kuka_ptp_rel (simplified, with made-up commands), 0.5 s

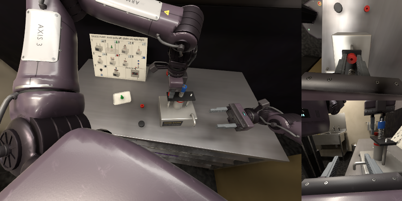R joints 84 44 -114 79 -10 88 -128, 448 -84 183, -57 82 -4, 82 57 0, 64. L joints 130 32 -120 112 -72 28 -76, 444 133 217, 0 0 -100, 88 48 0, 24. Torso joints 762. Base. Camera 118 39 604, 50 32 -81, 53 -85 0

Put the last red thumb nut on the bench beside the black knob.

R: PTP_REL {A1 -0.17, A2 -0.19, A3 -0.07, A4 -0.30, A5 0.08, A6 0.08, A7 -0.09}
L: PTP_REL {A1 -0.37, A2 0.25, A3 0.13, A4 -0.02, A5 -0.06, A6 -0.37, A7 64.36}
L: GRIP(15.8)
SET_torso({t1 1.5})
